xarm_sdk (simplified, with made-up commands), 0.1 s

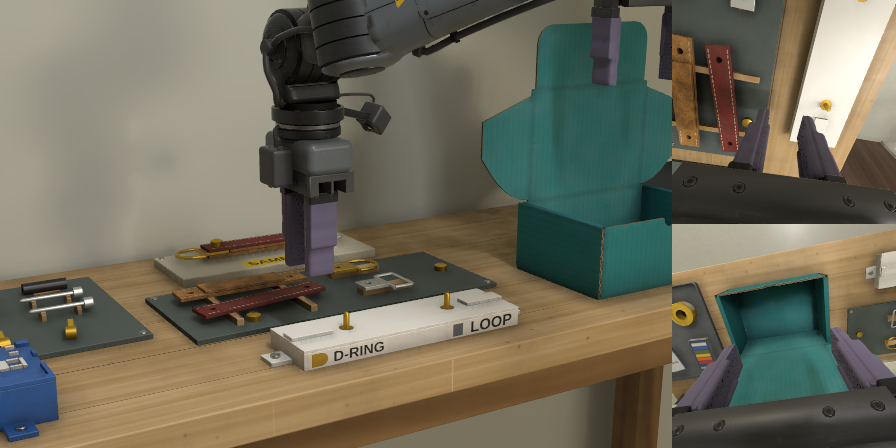R 253 20 237, 0 0 -100, 0 100 0, 94. L 285 428 73, 0 0 -100, -100 1 0, 32. Base. Camera -569 899 358, 83 -49 -25, -51 -86 0
right.set_servo_cartesian([252.8, 19.8, 237.1, -180.0, 0.0, 180.0])
right.set_gripper_position(850)
left.set_servo_cartesian([284.6, 427.5, 73.2, -179.9, -0.1, -90.6])
left.set_gripper_position(286)
base.move(0.0, 0.0, 0.0)

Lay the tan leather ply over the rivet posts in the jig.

right.set_servo_cartesian([253.1, 19.8, 237.2, -180.0, 0.0, 180.0])
left.set_servo_cartesian([332.4, 432.6, 74.3, -180.0, 0.0, -90.4])
left.set_gripper_position(342)
base.move(0.1, 0.0, 0.0)
